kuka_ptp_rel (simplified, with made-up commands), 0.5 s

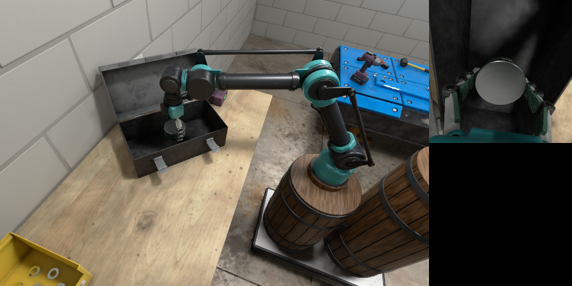R joints -18 38 96 0 90 -31, 942 204 88, 0 0 -100, -75 66 0, 91. Camera 608 806 824, 16 -63 -76, -94 -34 8

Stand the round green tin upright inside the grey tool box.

PTP_REL {A1 0.01, A2 1.57, A3 7.37, A4 0.00, A5 0.00, A6 0.00}
GRIP(80.9)
